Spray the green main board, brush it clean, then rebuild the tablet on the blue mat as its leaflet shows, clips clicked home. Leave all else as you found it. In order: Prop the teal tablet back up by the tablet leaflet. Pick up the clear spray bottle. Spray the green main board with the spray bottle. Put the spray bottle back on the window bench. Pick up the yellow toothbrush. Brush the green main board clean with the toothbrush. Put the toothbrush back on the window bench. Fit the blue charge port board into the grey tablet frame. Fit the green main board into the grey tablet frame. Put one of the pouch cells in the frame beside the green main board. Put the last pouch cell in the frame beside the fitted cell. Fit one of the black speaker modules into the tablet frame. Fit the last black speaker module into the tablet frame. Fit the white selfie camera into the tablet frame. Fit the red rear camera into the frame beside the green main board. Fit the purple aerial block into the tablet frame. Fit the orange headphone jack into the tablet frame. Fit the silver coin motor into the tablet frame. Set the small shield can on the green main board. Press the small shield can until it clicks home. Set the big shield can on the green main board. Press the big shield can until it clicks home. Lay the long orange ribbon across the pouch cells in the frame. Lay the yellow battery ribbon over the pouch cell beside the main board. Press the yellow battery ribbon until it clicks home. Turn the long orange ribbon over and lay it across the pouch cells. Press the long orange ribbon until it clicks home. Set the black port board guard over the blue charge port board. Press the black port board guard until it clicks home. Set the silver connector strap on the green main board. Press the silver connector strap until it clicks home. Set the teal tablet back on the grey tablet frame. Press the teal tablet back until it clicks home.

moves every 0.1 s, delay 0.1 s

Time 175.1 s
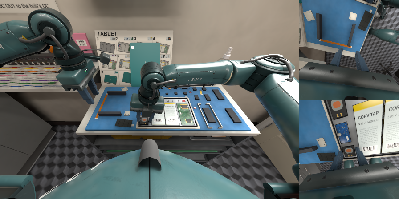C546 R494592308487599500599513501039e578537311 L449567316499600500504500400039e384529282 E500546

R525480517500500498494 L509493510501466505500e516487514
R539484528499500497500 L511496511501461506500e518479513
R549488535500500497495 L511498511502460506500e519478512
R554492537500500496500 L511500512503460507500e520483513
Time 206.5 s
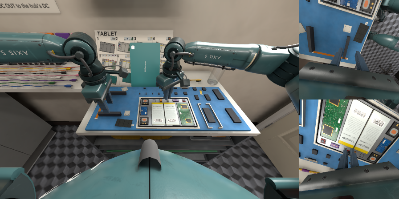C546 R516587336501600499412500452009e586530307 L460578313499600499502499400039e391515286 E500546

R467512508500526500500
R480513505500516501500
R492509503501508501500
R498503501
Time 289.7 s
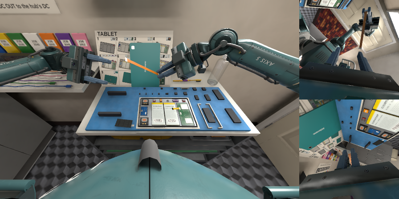C546 R510558340427565523516548414012e614541290 L469543317593507464528422556057e377536274 E500546

R519514487492507485500 L504524491515506524500e505479504
R518514487492507486500 L503523491515507524506e506481505
R518515487492506486500 L503524491516507524500e507483506
R517515487492506485500 L503524491516506524505e508481506
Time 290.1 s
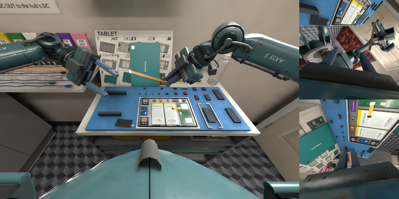C546 R519564333447582520515533407012e614535289 L471554313577551462563429532069e380526276 E500546

R517516487492507485500 L504524492515506523500
R517517486492507485500 L503524492515506523504
R517518486492506486500 L503524493515506524500
R517519486492506486500e494491504 L502524493515506524500
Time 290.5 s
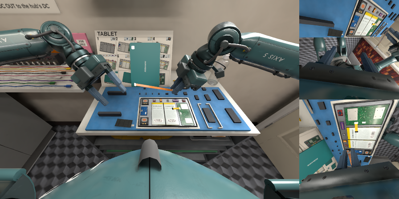C546 R525570329465593515512520403012e613532290 L472563309555578469583447513078e383520279 E500546

R517520487492507485500e494492505 L502525493515506524500
R516523486492507485500e492497507 L502528493515506523500
R516527486492507486500e493504507 L503532494515506523500
R514529488494506488500e495508506 L503532495513505520500
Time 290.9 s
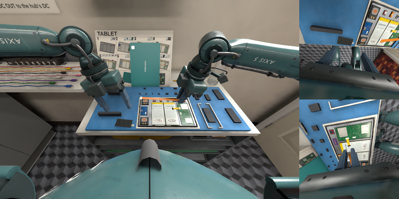C546 R532579323487599506506507400012e610530292 L473574306521597486597478496078e392510285 E500546

R509527493496503492500e496509505 L502528497509503513500
R504520496498501496500e497506503 L500521498505502507500
R501510499 L500510499
hold
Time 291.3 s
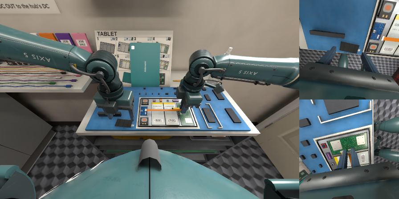C546 R537590319500600500501500400012e608533294 L473586305500600499599500489078e404505292 E500546

hold
L500500500
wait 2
R499502500499501499500
R499504500
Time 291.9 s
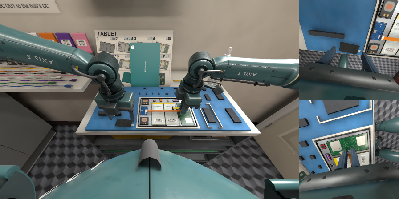C546 R537590319500600500500500400012e608533295 L473587305499600499599501489078e404505292 E500546

R499505500
R499504500
R499503500
R500502500
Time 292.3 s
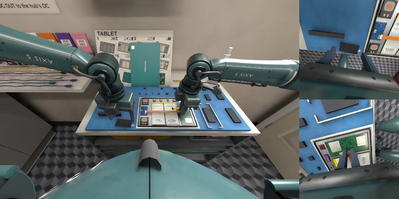C546 R536592319501600499500499400012e607534295 L473587305499600499599501489078e404505292 E500546

hold
hold
hold
R500501500500500499500
R500501499
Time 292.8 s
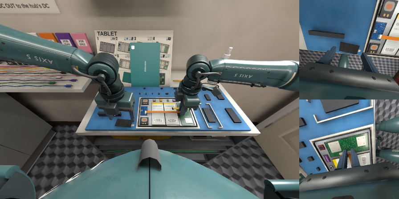C546 R536593319501600499500499400012e607534295 L473587305499600499599501489078e404505292 E500546

R500501499
R500502500
hold
hold
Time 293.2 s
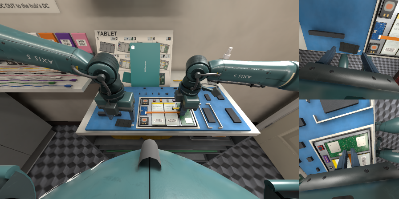C546 R536593319502600499500499400012e607534296 L473587305499600499599501489078e404505292 E500546

hold
R500500500500500500510
R500500500500500500506
hold
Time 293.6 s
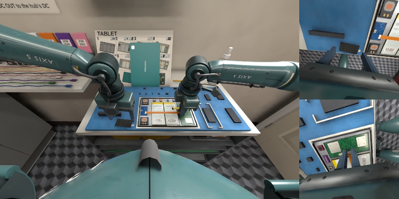C546 R536593319502600499500499400017e607534296 L473587305499600499599501489078e404505292 E500546

hold
R500498500
R500494500
R493493500501502500500
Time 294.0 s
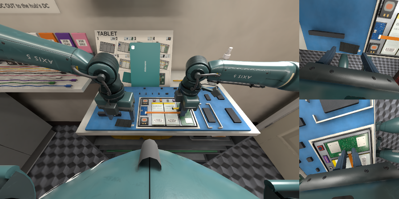C546 R536593319502600499500499400018e607534295 L473587305499600499599501489078e404505292 E500546

R481496501501505500500
R471499501500507500482
R468500500500507501500
R468500500500507501500
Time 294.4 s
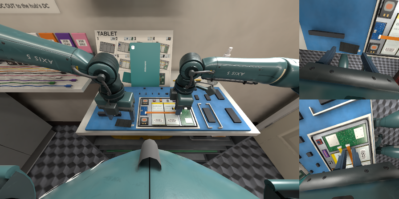C546 R529591319502600500494500400016e602533300 L473587305499600499599501489078e404505292 E500546

R468500500500508501500
R474500500500506501500
hold
hold
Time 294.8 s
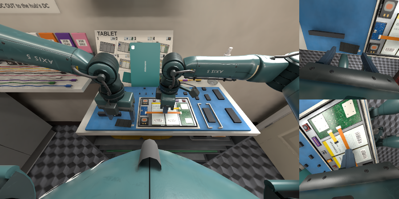C546 R516591319501600499483500401000e590534306 L473587305499600499599501489078e404505292 E500546

R500500500
hold
R500502500
R501505500
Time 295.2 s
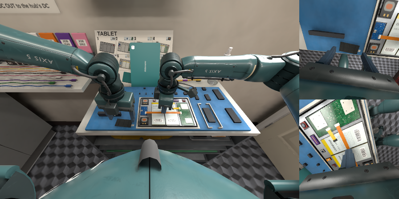C546 R516591319501600500483500401000e590534306 L473587305499600499599501489078e404505292 E500546

R501507500
R500506500
R500507500
R500511500
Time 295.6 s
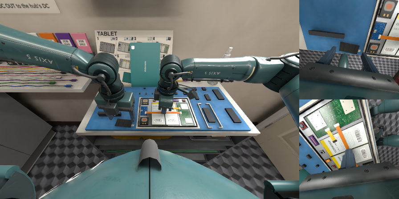C546 R516593319501600500483500401000e590534306 L473587305499600499599501489078e404505292 E500546

R500513500
hold
hold
R500501500e499495500 L500511501499500500500
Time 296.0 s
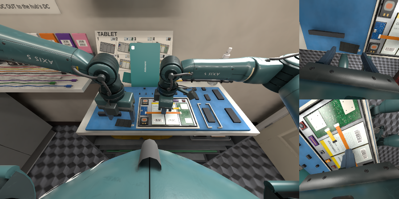C545 R516593319501600500483500401000e590535306 L473587305499600500599501489078e404506293 E500546

R501491502499502500513e501491499 L500520501
R508480510500509500500 L500519501
R516474520500518500534 L501511500
R525478531500528500500 L500506500
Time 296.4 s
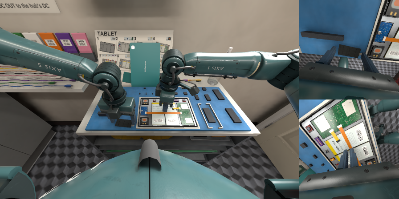C546 R518588322501600500475500403012e591532305 L474593305499600499599500489078e405508294 E500546

R532485540500536500535 L500503500500500500482
R535490543500539500500
R535493544500539500528
R535497543501539500500
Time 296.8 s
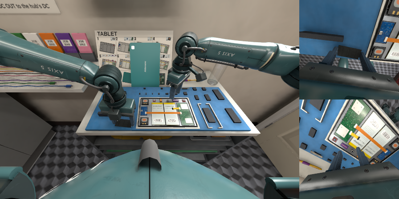C546 R531582338500600499430499429048e597529302 L473594305499600499599501489067e406509295 E500546

R534499543501539500500
R534503543500538500500 L500500500500500500492
R532507541500536499500
R524511531500527499500
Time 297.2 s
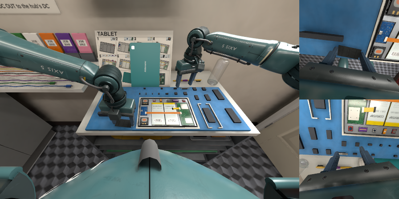C546 R546582357500600498402499478062e598530302 L474594305499600499599501489067e406509295 E500546

R514512519501517499500
R507509509501508500500
hold
hold
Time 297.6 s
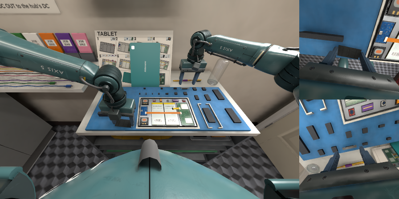C546 R552586364500600498400500501062e596532303 L474594305499600499599501489067e406509295 E500546

hold
hold
hold
R499500500
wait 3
